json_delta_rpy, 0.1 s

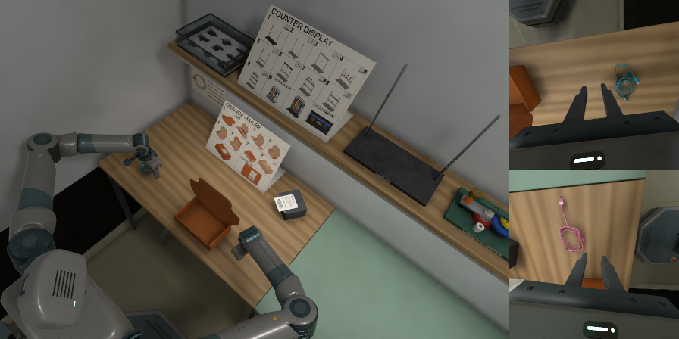R 617 -145 920, 12 10 -99, -98 20 -9, 34. L 619 434 923, 11 0 -99, 0 100 0, 34. Base. Camera 145 -397 2308, 49 30 -82, 64 -76 11

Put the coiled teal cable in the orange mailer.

{"right": {"position": {"x": 15.1, "y": -9.4, "z": -3.1}, "rotation": {"roll": -1.9, "pitch": 1.5, "yaw": 7.3}}, "left": {"position": {"x": 7.8, "y": 19.1, "z": -4.8}, "rotation": {"roll": 0.0, "pitch": 1.7, "yaw": 0.0}}}
